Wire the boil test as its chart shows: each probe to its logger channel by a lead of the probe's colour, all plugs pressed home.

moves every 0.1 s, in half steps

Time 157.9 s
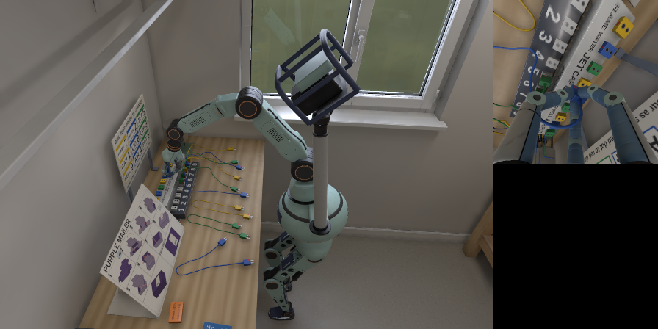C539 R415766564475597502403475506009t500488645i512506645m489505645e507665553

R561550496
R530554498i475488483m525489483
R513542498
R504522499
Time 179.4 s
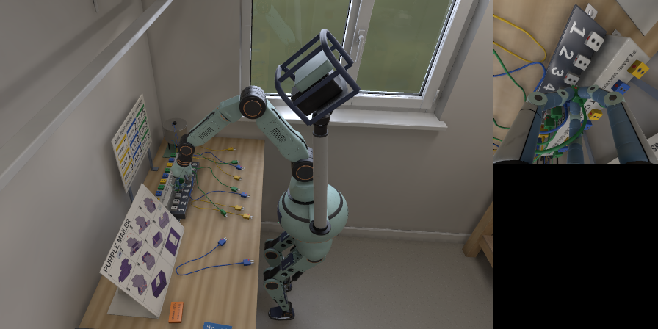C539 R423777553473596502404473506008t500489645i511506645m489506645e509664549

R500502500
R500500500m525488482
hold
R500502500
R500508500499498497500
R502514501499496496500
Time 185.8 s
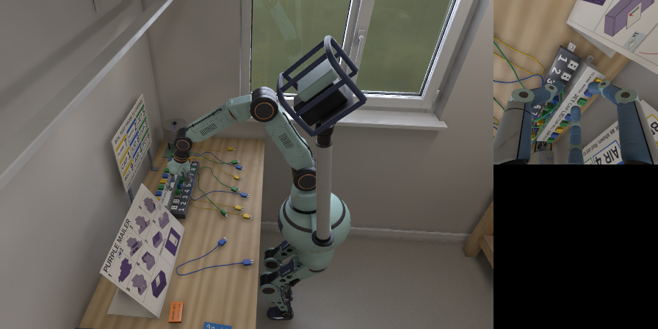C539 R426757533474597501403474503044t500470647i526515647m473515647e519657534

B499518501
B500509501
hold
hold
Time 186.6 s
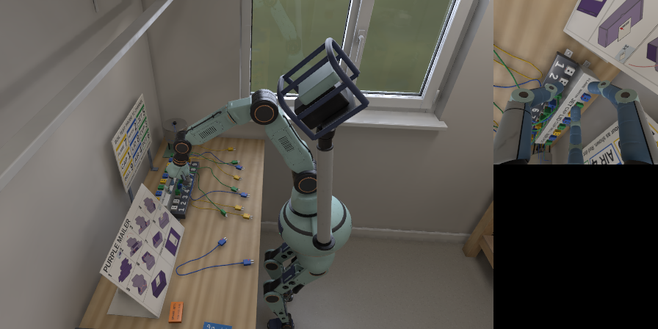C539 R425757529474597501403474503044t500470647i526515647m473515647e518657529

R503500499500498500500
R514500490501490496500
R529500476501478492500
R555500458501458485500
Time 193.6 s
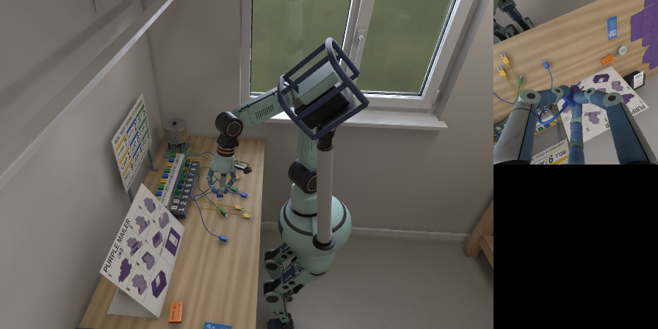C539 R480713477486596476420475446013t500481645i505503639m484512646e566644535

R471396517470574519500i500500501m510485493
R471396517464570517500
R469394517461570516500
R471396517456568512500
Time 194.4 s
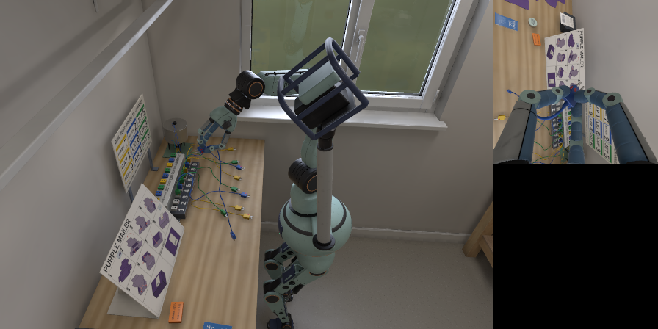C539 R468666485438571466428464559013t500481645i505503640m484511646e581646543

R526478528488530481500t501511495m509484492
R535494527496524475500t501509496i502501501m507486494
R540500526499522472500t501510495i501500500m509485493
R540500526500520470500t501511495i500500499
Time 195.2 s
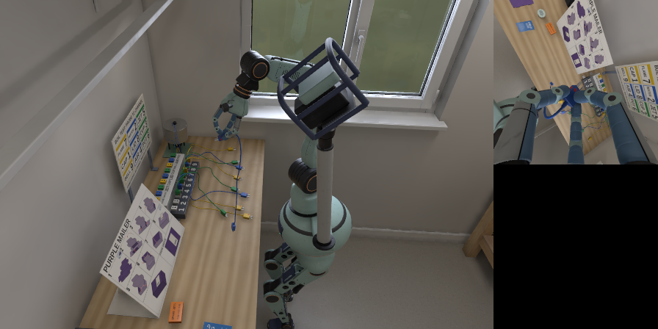C539 R484664498459590482447492584014t500481645i505503639m483511646e580645542

R538502526507526468500
R539502528509526467500
R537504528509526467500
R535508527510526470500
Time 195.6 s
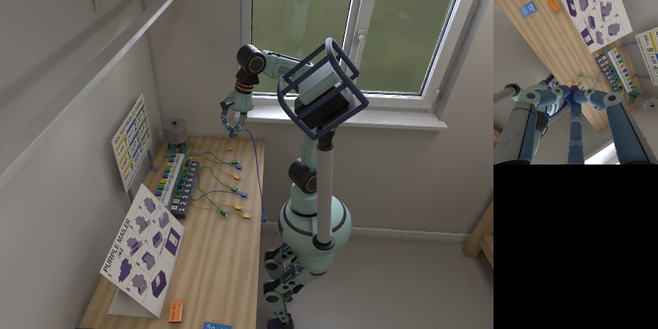C539 R492665504478597493463498593014t500481645i505503639m483511646e576644540

R528516524512524472500
R507532523507518479500
R483550524505510487500
R455556527503504492500t501508497i504502503m505489496
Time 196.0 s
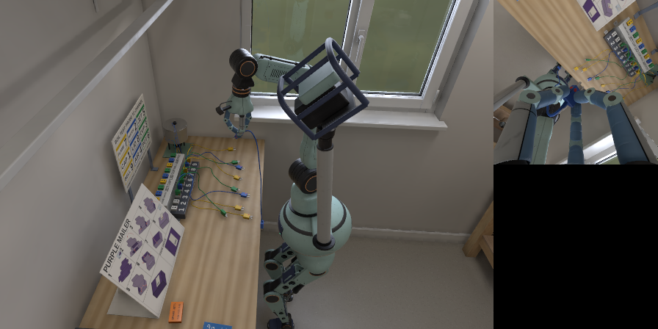C539 R495671510492600500476498597014t500481645i505503639m483511646e573644537

R435552530t501509496i503502502m507488495
R421550534t501510496i501500501m509487494
R415552536t501511495i497498498m511486492
R417564537t501511495i497498498
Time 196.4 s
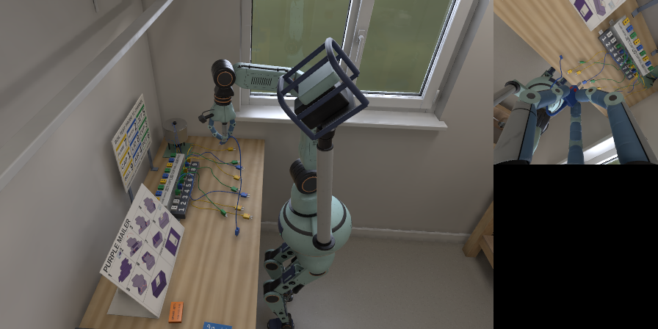C539 R479683517495600501476498597015t500480645i507504640m482510646e564643531

R422578536502496501500t501511495
R424588535507486498500t501511495
R426592536511472493500
R428596537517450487500
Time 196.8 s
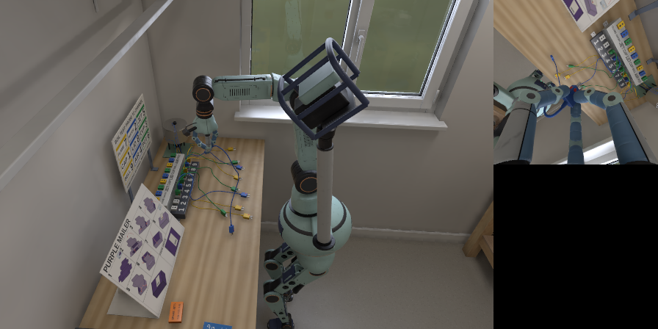C539 R462701525498600504467495594014t500480645i505502639m483510646e549645528

R432594538523434483500
R432594538525426477500
R431594540522424472500
R427588540521424471500
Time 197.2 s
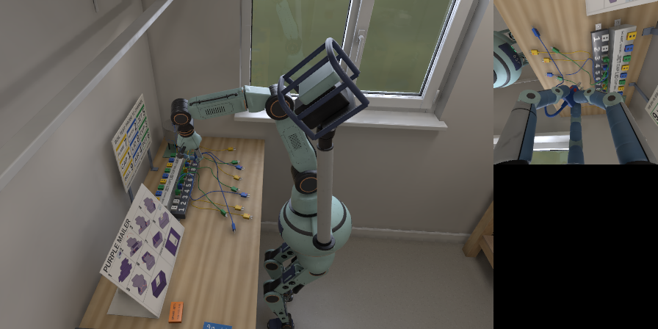C539 R448721534509597522424492564014t500480645i505502639m483510646e528652526

R425582540520424473500
R416578541520422473500
R408570540518424472500
R401568542519424470500
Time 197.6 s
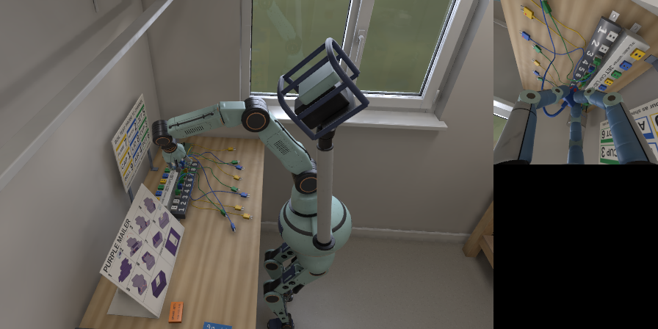C539 R433735542511591539402503520014t500480645i505502639m483510646e508664524

R398570543519424470500
R400572538517434474500
R407570529515450480500
R430564518510470489500
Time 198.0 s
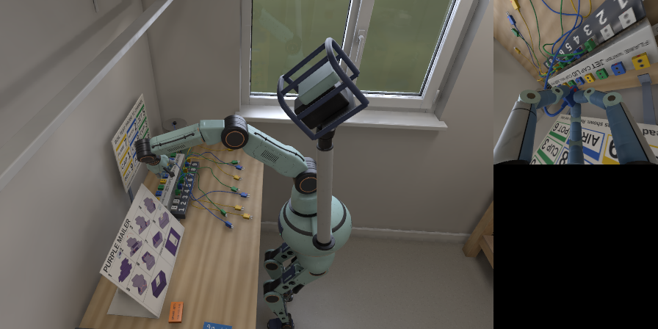C539 R409752552506583556408527471014t500480645i505502639m483510646e490684523

R455554508503486497500
R476536502
R492522499t501510496i502502502m508488495
Rt501506497i507504504m503492497
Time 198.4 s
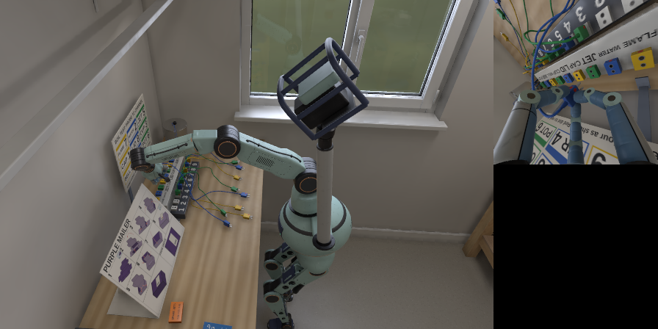C539 R403760553505582557411529466014t500480645i505503639m483510646e485692523

Rt501504498i508505504m503494498
hold
hold
R500500500
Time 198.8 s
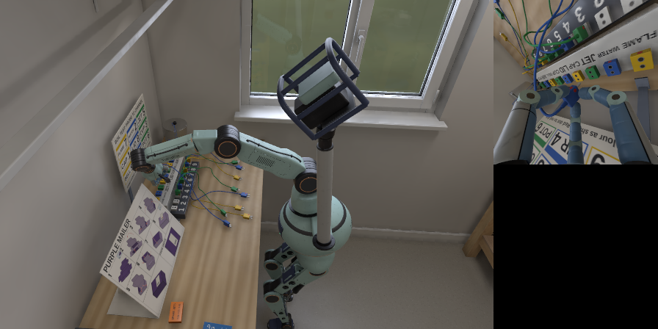C539 R403761553504582557411529466021t500480645i512507643m481510646e485692523

hold
R500504500500498500500
R499512497501496498500
R499520496501494498500
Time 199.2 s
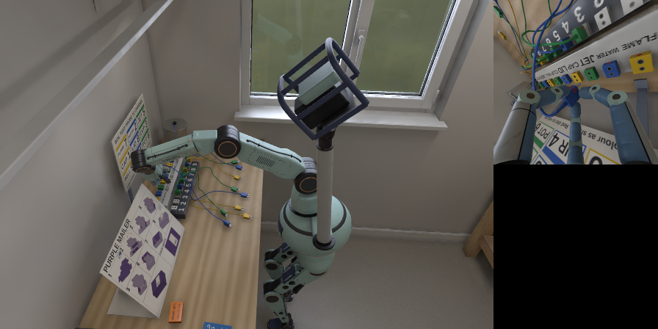C539 R403762553504582557411529464021t500480645i512507643m481510646e485692523

R499528496501492498500
R501528496500492500500
R501526496498492499500
R499518497
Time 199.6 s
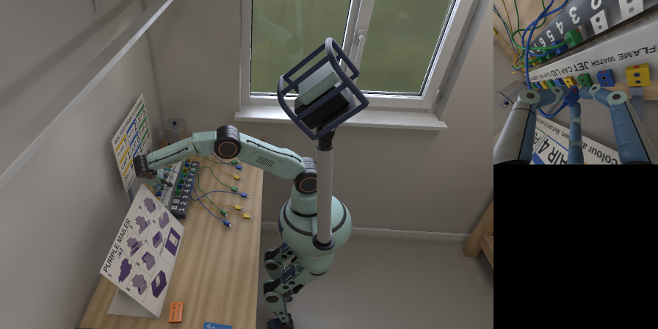C539 R403768552501582557414530459021t500480645i512507643m481510646e485692522

R498512499m506494497
R500508500
R500508500
R500506500
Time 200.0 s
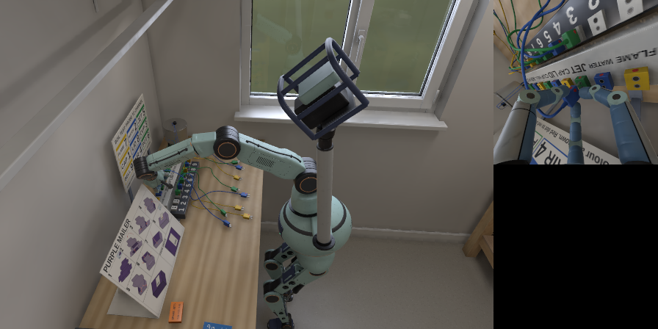C539 R403770552501582557414530459021t500480645i512507643m481511646e484693522

R500504500
R500504500
R501504498496498501500
R499504496489498501500
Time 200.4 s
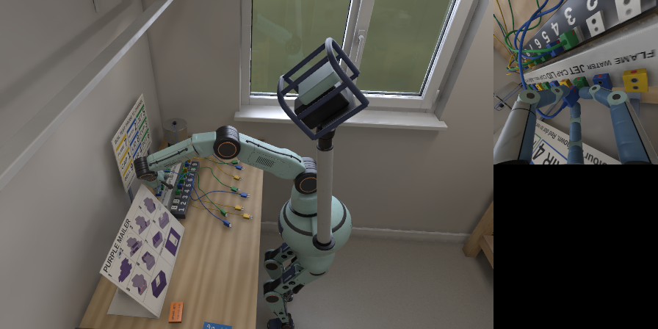C539 R403771551500583555414528457021t500480645i512507643m481510646e484693523

R499504496485500499500
R499504497487500500500i499499500m508495497
Rt500506498i498498499m510494495
Rt500507497i496498498m512494494
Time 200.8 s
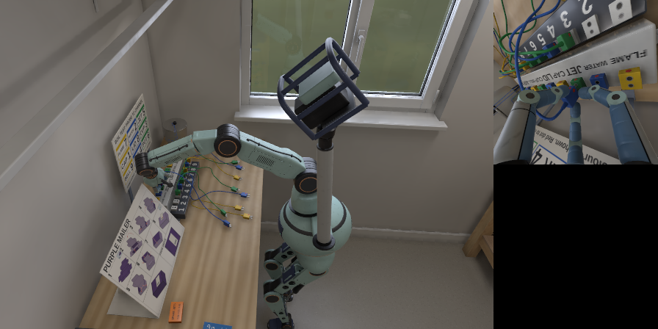C539 R402771551500587550414526456020t500480645i511506643m481510646e485691524

Rt500508497i495497498m513492494
Rt500509496i495497497m514491493
Rt500510496i495497497m515490492
R500504500t500511495i495497497m516489491
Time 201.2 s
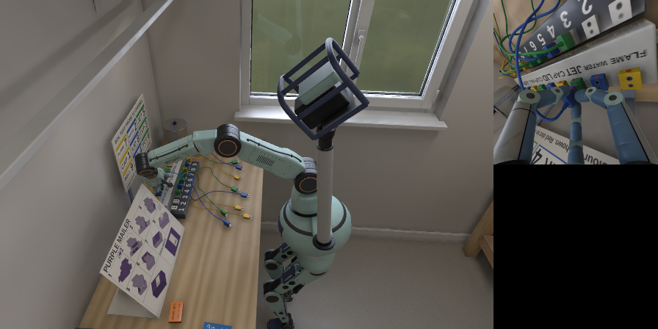C539 R402771551500587550414526456015t500481645i506503640m483511646e485691524

R501508503
R501512503i498499499
R499514502
R500510500
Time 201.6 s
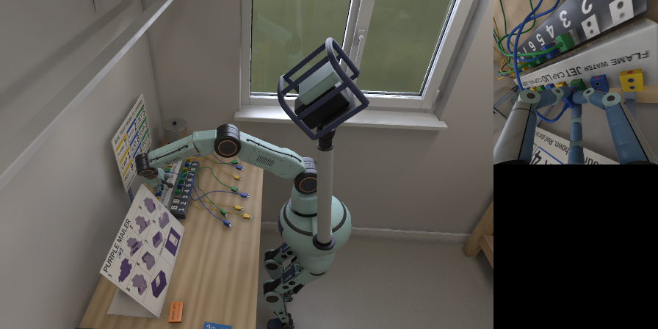C539 R402772551500587550414525456012t500482644i503502638m483512646e485692524

hold
R500508500
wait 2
R500504500t500515493i494497496m522483485
R500500500t500512495i495497497m518487490
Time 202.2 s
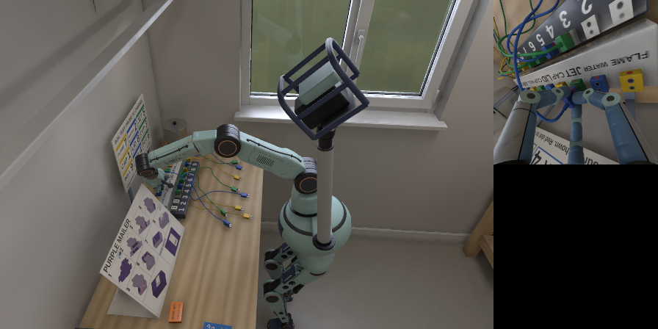C539 R403772551500587550414526456010t500482644i501501637m483512646e485692524

Rt500504498i499499499m506495497
Rt500498500i504502502m499500500
Rt500496500i506503502m497501500
Rt500496500i506504502m497501500
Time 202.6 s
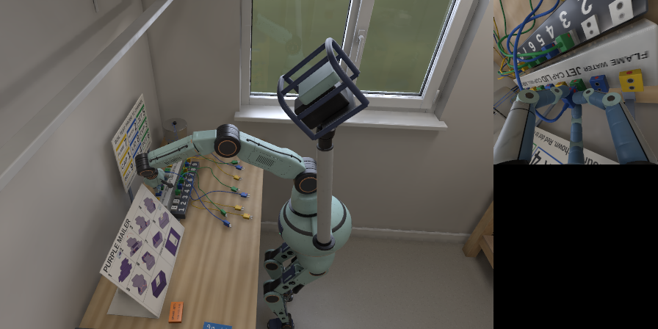C539 R403772551500587550414526456015t500480644i503502638m481513646e485692524

hold
Rt500499500
Rt500499501i508505504m499500500
R499500502497502501500t500495502i514508506m497501500
R500498506489512509500i515508506m496501500
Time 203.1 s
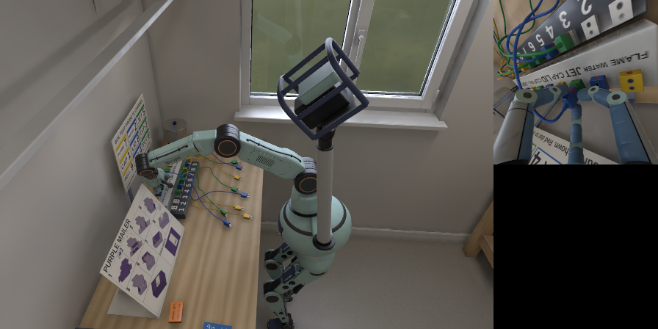C539 R403772551500587549414525456026t500477645i512507642m479514646e485692525

R501496511476524519500t500494501i513507504m495502500
R502492513466532526500
R504492512459536528500t500499500i504502501m499500500
R507494509455538531500i501501501
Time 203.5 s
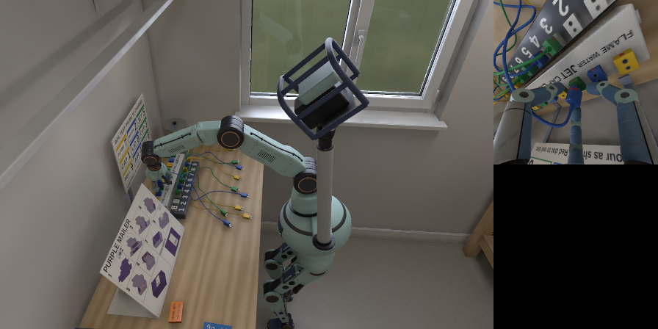C539 R403771553493596529404501473042t500471646i524514646m474515646e489685531

R510494508455540531500t500503500i498499501m503498500
R510492508460536529500t500505498i494497498m506496498
R506494508466530524500t500504500i497498500m503498500
R502498505480518514500t500503501i497498501m503498501
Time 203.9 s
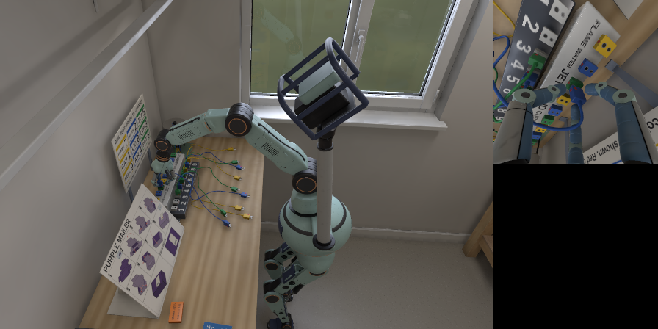C539 R404770554476597504403476502033t500475645i521512645m479512645e497675538

Rm502499501
Rt500505498i492496497m508496497
Rt500504500i496498500m504498500
Rt500508500i494497500m505497500
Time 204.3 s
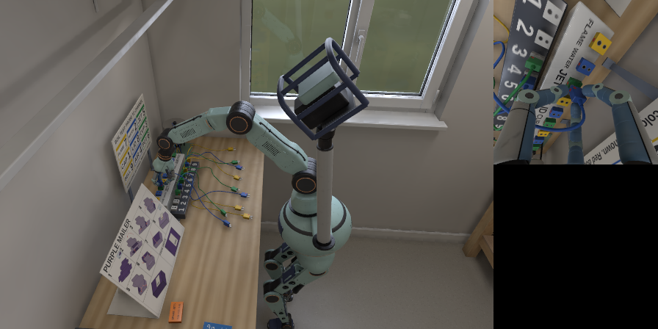C539 R404770554474597502404474506023t500479645i516510645m483510645e498675539

Rt500505499i494496498m505497498
Rt500503501i498498501m502499501
Rt500504501i497498501m502498501
Rt500502501i502502501m497502501
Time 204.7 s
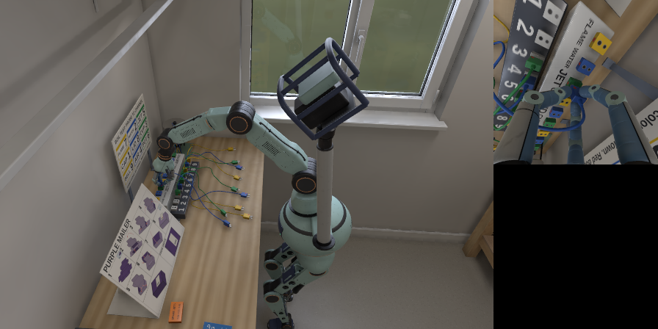C539 R404770554474597502403474506016t500484647i514507646m485508646e498675539

Ri498499499m501499499
Rt500508495i488494493m511494494
Rt500515491i479488487m521488488
Rt500514492i482490488m518490489
Rt500512494i483491490m516492491
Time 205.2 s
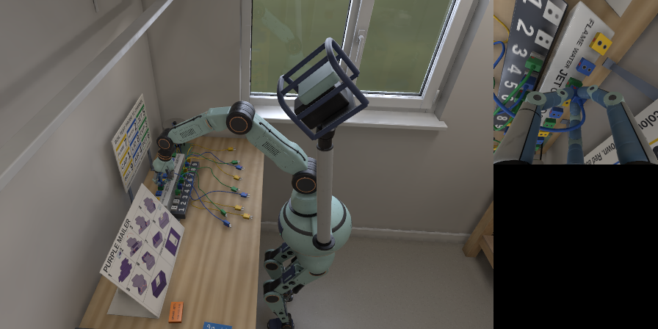C539 R404770554475597502403475506009t500488645i511505645m488506645e498675539

hold
Rt500512493i483491489m517492490
Ri482491489
Rt500513493i482491488m518491489
Ri481490487m519491488
R500496500499500502500t500513492m519490488
R500490500t500514492i480490487m520490488
R502480501499500502500i480490486m520490487
R504466499501500504500i479490486m521490487
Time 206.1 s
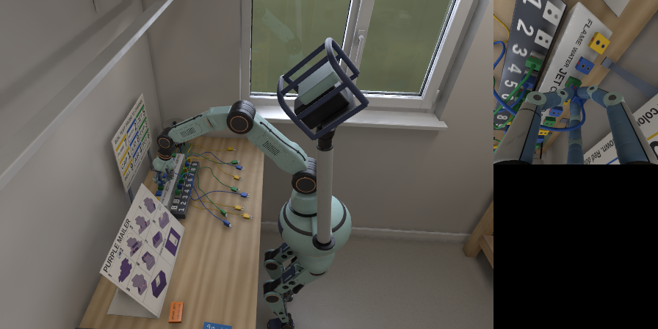C539 R404768554473596501404473506009t500488645i511505645m488506645e499674539

R511450498502502507500t500515491m521490486
R520434492504502508500i478489485
R540438476502502505500m522489485
R558454461501500503500t500516491i477489484
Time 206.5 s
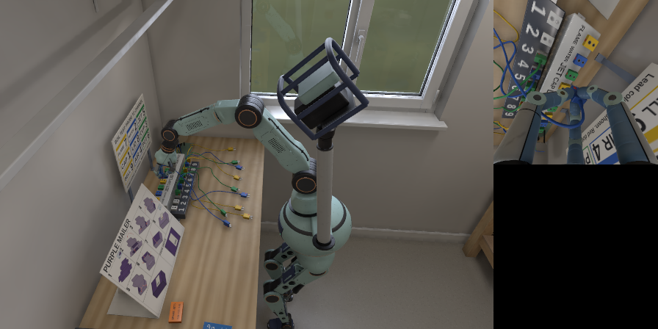C539 R409756552469595503405468507009t500488645i511505645m488506645e508665536

R565488453503498499500i477488484m523489485
R563526452500500494500
R543568468499500491500
R522592486501502492500
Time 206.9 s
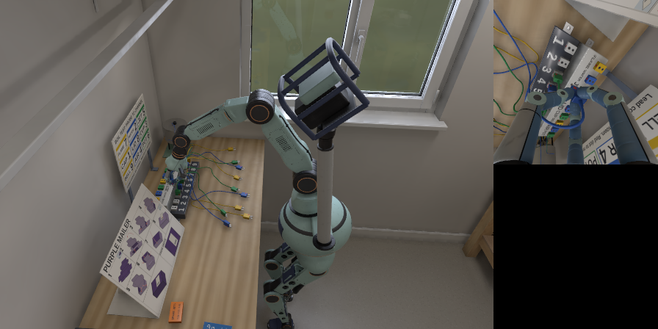C539 R421761543471596504405471506009t500489645i511505645m488506645e515659533

R510588495500502494500
R505572498
R504546499
R502524501
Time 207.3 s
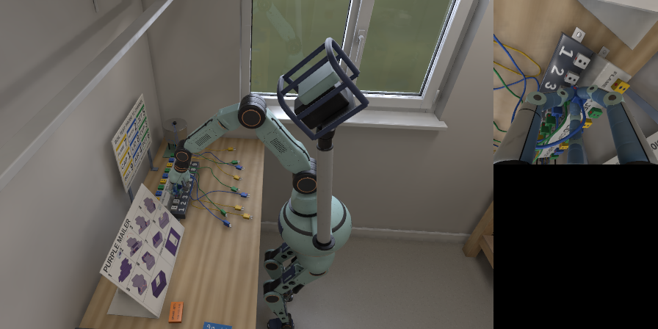C539 R423776542474596504404473507009t500489645i511505645m488506645e508664533

hold
hold
hold
R498508499500498500500
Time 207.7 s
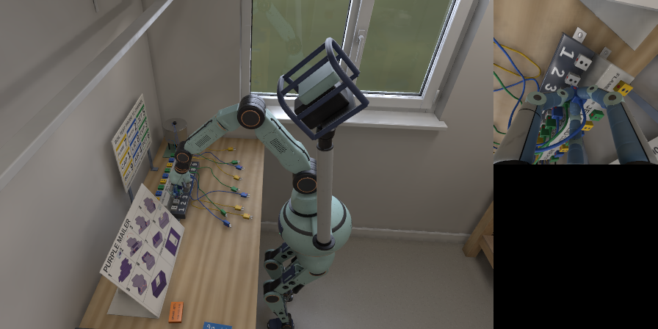C539 R423777542474596504404473507009t500489645i511505645m488506645e508665533

R498516499
R500514500500498500500
R500510500
R500508500i476489484m523489484
